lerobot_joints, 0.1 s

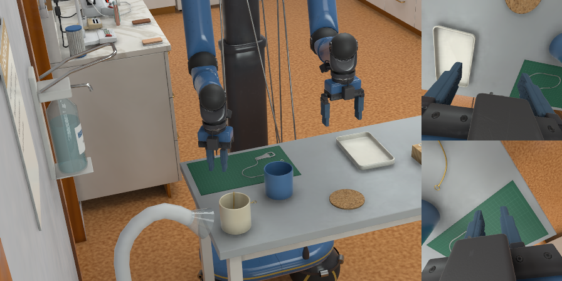R joints 10 16 87 0 -102 19, 524 -292 90, 0 0 -100, -48 -88 0, 28. L joints -15 26 89 0 -115 15, 559 87 186, 0 0 -100, 0 -100 0, 94. Torso joints 817. Base. Camera 2128 -687 1066, -86 20 -47, 27 96 -8
{"right_j1.pos": 9.7, "right_j2.pos": 15.6, "right_j3.pos": 86.8, "right_j4.pos": -0.1, "right_j5.pos": -102.5, "right_j6.pos": 19.2, "right_grip.pos": 30, "left_j1.pos": -15.0, "left_j2.pos": 26.0, "left_j3.pos": 88.6, "left_j4.pos": 0.0, "left_j5.pos": -114.5, "left_j6.pos": 15.0, "left_grip.pos": 100, "t1.pos": 816.8, "forward.pos": 0.0, "left.pos": 0.0, "turn_left.pos": 0.0}

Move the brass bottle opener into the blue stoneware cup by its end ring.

{"right_j1.pos": 8.1, "right_j2.pos": 18.1, "right_j3.pos": 83.1, "right_j4.pos": 0.0, "right_j5.pos": -101.3, "right_j6.pos": 29.8, "right_grip.pos": 30, "left_j1.pos": -15.1, "left_j2.pos": 26.0, "left_j3.pos": 88.6, "left_j4.pos": 0.0, "left_j5.pos": -114.6, "left_j6.pos": 15.0, "left_grip.pos": 100, "t1.pos": 816.7, "forward.pos": -0.1, "left.pos": 0.0, "turn_left.pos": 0.0}
